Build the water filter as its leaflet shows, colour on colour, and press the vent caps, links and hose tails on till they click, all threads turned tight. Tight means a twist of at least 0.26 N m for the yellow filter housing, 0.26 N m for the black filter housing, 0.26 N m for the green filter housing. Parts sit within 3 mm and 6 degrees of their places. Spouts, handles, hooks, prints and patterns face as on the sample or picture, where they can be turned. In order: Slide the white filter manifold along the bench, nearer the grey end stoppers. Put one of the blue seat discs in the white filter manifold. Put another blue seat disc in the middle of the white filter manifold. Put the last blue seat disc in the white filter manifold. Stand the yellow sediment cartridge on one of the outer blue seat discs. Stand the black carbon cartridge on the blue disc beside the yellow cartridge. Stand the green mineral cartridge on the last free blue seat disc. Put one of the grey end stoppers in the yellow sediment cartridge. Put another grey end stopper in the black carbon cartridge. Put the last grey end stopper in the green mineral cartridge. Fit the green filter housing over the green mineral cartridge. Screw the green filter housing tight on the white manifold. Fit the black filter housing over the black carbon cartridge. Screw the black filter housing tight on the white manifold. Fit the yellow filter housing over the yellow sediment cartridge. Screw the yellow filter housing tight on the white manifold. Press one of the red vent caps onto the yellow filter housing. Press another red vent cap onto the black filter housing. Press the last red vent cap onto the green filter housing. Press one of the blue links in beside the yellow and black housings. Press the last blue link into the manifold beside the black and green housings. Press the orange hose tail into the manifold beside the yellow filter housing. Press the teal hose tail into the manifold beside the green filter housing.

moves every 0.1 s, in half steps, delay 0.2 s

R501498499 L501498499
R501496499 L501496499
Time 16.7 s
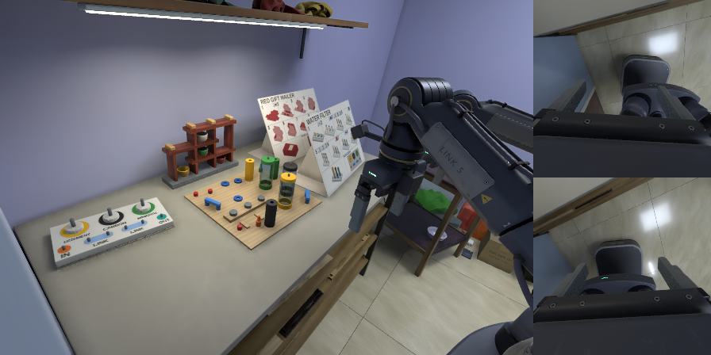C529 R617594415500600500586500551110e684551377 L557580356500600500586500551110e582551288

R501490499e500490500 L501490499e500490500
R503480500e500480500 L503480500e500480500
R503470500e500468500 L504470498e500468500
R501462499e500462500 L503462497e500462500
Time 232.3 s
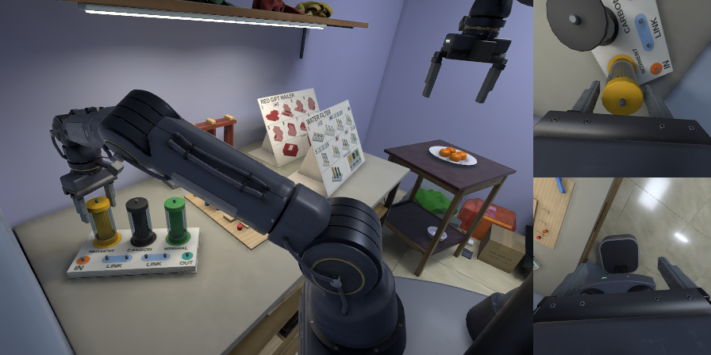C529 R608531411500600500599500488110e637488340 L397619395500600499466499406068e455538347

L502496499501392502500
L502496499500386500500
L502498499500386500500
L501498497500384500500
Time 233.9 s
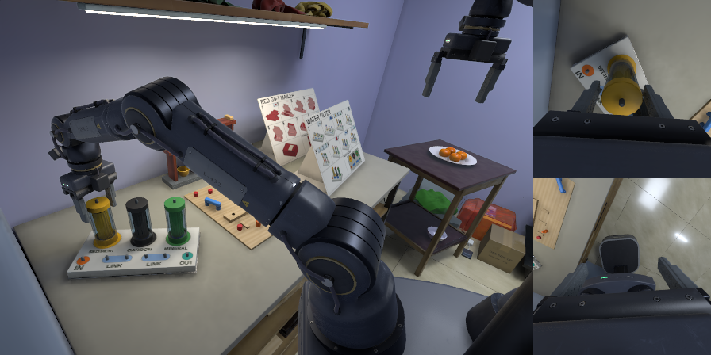C529 R608531411500600500599500488110e637489340 L397619395500600500520500598068e460534357

L502498496501384502500
L502496496500386500500
L501498497500386500500
L502498499500386500500
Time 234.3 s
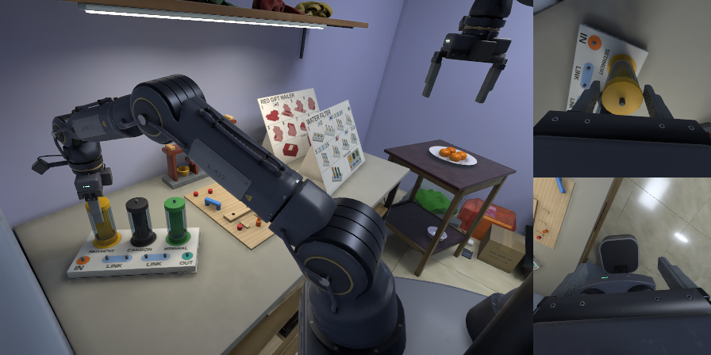C529 R608531411500600500599500488110e637489340 L397619395499600500451499587068e462533359

L501498497500394500500
L502496499500402500500
L502498496500420500500e501502504
L503498498501440502500
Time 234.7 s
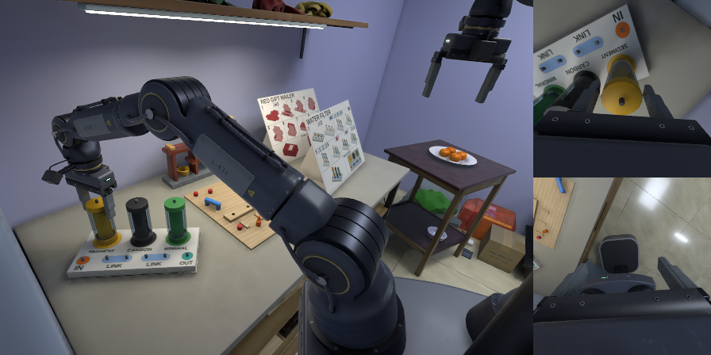C529 R608531411500600500599500488110e637489340 L397619395500600500403500526068e463533362

L502498496501460502500
L502498499500482500500
hold
hold
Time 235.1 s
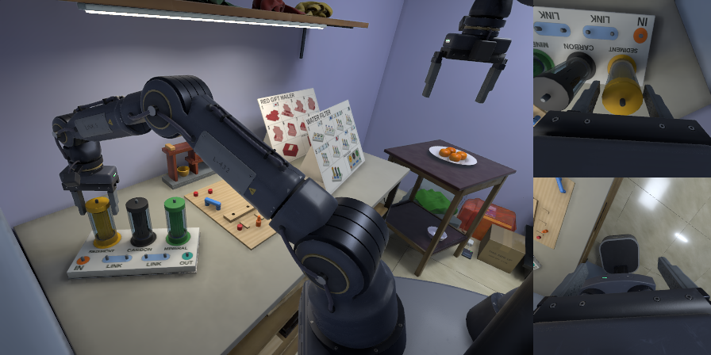C529 R608531411500600500599500488110e637488340 L397619395499600500401499487068e464533363

hold
hold
hold
L501496497
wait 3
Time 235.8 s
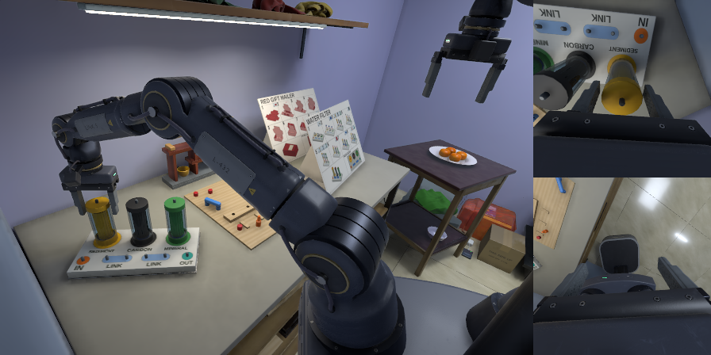C529 R608531411500600500599500488110e637488340 L397619395500600500401499487068e464533363

L502498499500500500482
hold
hold
hold
hold
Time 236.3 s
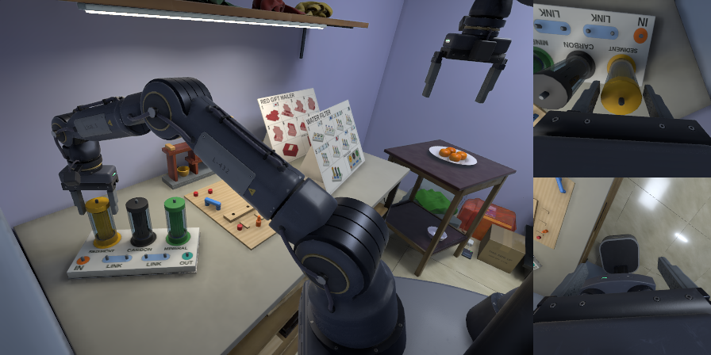C529 R608531411500600500599500488110e637488340 L397619395500600499401500487060e464534363

hold
L501498497501518502500
L501500497501548502496
L501500497501578502500
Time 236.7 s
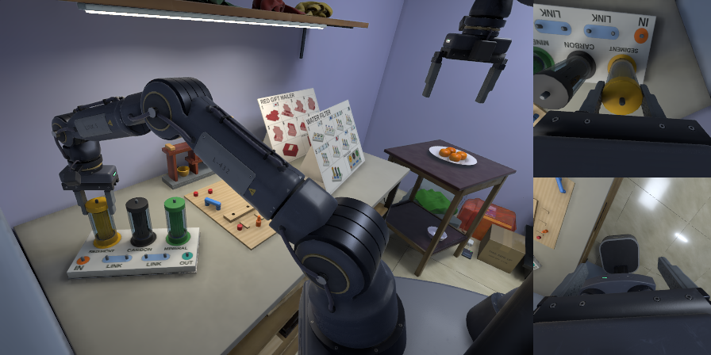C529 R608531411500600500599500488110e637488340 L397619395500600500400500491053e464533363

L501502497501598502500
L501502497501608502500
L501502497500614500500
L501502497500614500500
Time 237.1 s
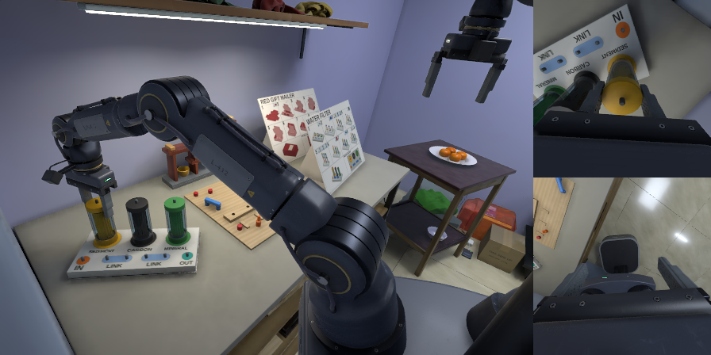C529 R608531411500600500599500488110e637488340 L397619395500600500411500545053e463533362

L501502497502614499500
L499502498502614499500
L499502498502616499500
L499502498502616499500
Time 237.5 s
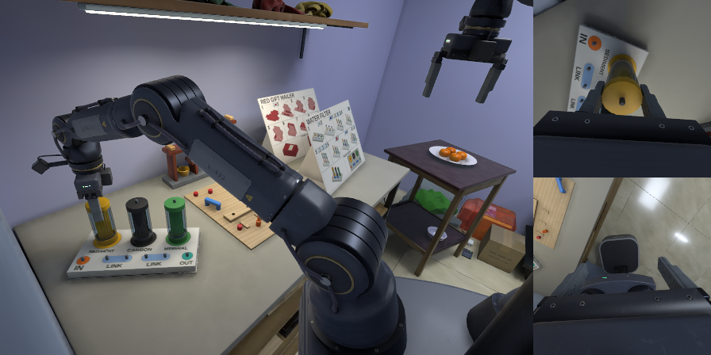C529 R608531411500600500599500488110e637488340 L397619395500600500471500596053e461533359

L499502498502612499500
L499502498500612500500e488510482
L499502498500616500500
L499502498500612500500
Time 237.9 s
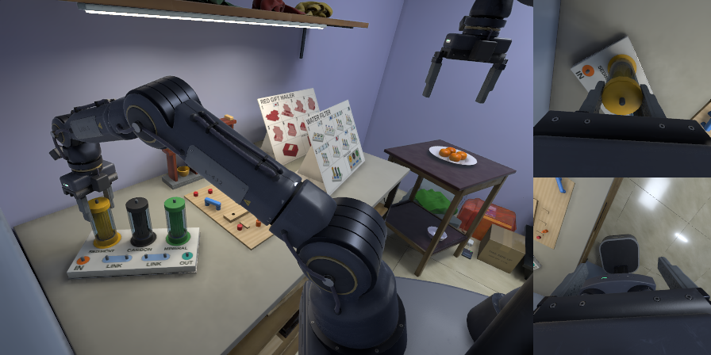C529 R608531411500600500599500488110e637488340 L397619395500600500551500586053e460534356

L499502498500612500500
L500502500500612500500
L500502500500614500500
L500502500500612500500
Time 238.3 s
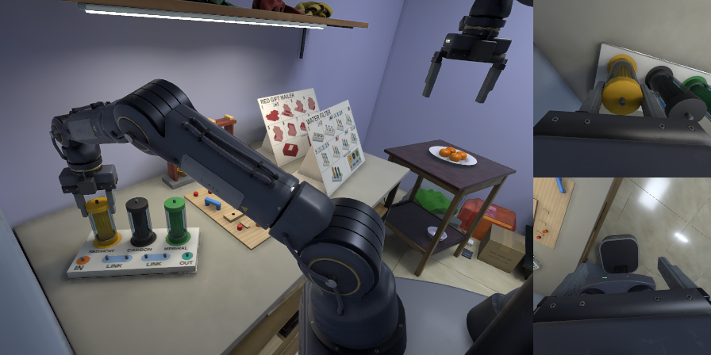C529 R608531411500600500599500488110e637489341 L397619395500600500598500522053e458535353

L502502499500608500500
L502502499500600500500
L502502499500592500500
L502502499500576500500
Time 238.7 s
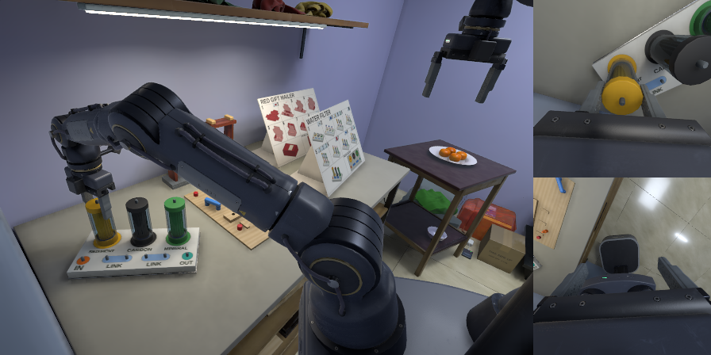C529 R608531411500600500599500488110e637489341 L397619395500600500580500440053e456536350

L502502499500560500500
L502502499500548500500
L502502499500540500500
L502502499500528500500
